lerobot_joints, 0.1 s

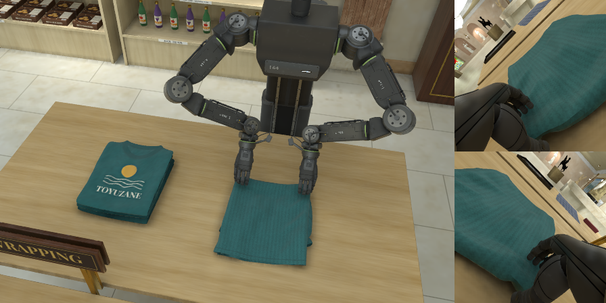R joints 63 38 -120 121 6 -77 112, 372 -110 851, 1 0 -100, 100 -1 1, 52, tips 13 7 105, 18 72 105, 3 72 105, -11 72 102, -23 74 92. L joints 64 36 -120 120 7 -77 113, 373 100 850, 0 0 -100, -100 0 0, 52, tips 12 -7 104, 18 -72 105, 3 -72 105, -10 -72 102, -22 -69 93. Torso joints 834. Base. Camera 1426 0 2055, -69 -12 -71, -19 98 1
{"right_j1.pos": 63.2, "right_j2.pos": 37.9, "right_j3.pos": -120.1, "right_j4.pos": 120.8, "right_j5.pos": 5.8, "right_j6.pos": -76.7, "right_j7.pos": 112.4, "right_grip.pos": 64, "right_thumb_x.pos": 12.7, "right_thumb_y.pos": 7.1, "right_thumb_z.pos": 104.6, "right_index_x.pos": 17.5, "right_index_y.pos": 71.5, "right_index_z.pos": 105.2, "right_middle_x.pos": 3.4, "right_middle_y.pos": 71.6, "right_middle_z.pos": 105.3, "right_ring_x.pos": -11.0, "right_ring_y.pos": 71.6, "right_ring_z.pos": 102.4, "right_little_x.pos": -23.4, "right_little_y.pos": 73.8, "right_little_z.pos": 91.9, "left_j1.pos": 63.6, "left_j2.pos": 35.8, "left_j3.pos": -120.2, "left_j4.pos": 120.1, "left_j5.pos": 7.0, "left_j6.pos": -77.4, "left_j7.pos": 112.9, "left_grip.pos": 65, "left_thumb_x.pos": 12.4, "left_thumb_y.pos": -6.8, "left_thumb_z.pos": 104.3, "left_index_x.pos": 17.9, "left_index_y.pos": -71.7, "left_index_z.pos": 105.2, "left_middle_x.pos": 3.2, "left_middle_y.pos": -71.8, "left_middle_z.pos": 105.2, "left_ring_x.pos": -10.3, "left_ring_y.pos": -72.1, "left_ring_z.pos": 102.3, "left_little_x.pos": -21.8, "left_little_y.pos": -68.8, "left_little_z.pos": 93.2, "t1.pos": 834.2, "forward.pos": 0.0, "left.pos": 0.0, "turn_left.pos": 0.0}

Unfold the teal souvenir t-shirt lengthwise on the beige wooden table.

{"right_j1.pos": 66.7, "right_j2.pos": 38.9, "right_j3.pos": -119.8, "right_j4.pos": 125.0, "right_j5.pos": 10.3, "right_j6.pos": -78.4, "right_j7.pos": 111.1, "right_grip.pos": 64, "right_thumb_x.pos": 12.6, "right_thumb_y.pos": 6.9, "right_thumb_z.pos": 104.1, "right_index_x.pos": 17.3, "right_index_y.pos": 71.7, "right_index_z.pos": 104.7, "right_middle_x.pos": 3.4, "right_middle_y.pos": 71.7, "right_middle_z.pos": 105.1, "right_ring_x.pos": -10.8, "right_ring_y.pos": 71.6, "right_ring_z.pos": 102.3, "right_little_x.pos": -23.1, "right_little_y.pos": 73.2, "right_little_z.pos": 91.7, "left_j1.pos": 66.0, "left_j2.pos": 37.2, "left_j3.pos": -118.8, "left_j4.pos": 124.3, "left_j5.pos": 10.7, "left_j6.pos": -79.3, "left_j7.pos": 111.0, "left_grip.pos": 65, "left_thumb_x.pos": 12.5, "left_thumb_y.pos": -6.9, "left_thumb_z.pos": 104.4, "left_index_x.pos": 17.6, "left_index_y.pos": -71.6, "left_index_z.pos": 105.1, "left_middle_x.pos": 3.6, "left_middle_y.pos": -71.3, "left_middle_z.pos": 104.9, "left_ring_x.pos": -10.3, "left_ring_y.pos": -72.3, "left_ring_z.pos": 102.3, "left_little_x.pos": -23.1, "left_little_y.pos": -73.6, "left_little_z.pos": 91.8, "t1.pos": 833.8, "forward.pos": 0.0, "left.pos": 0.2, "turn_left.pos": 0.0}
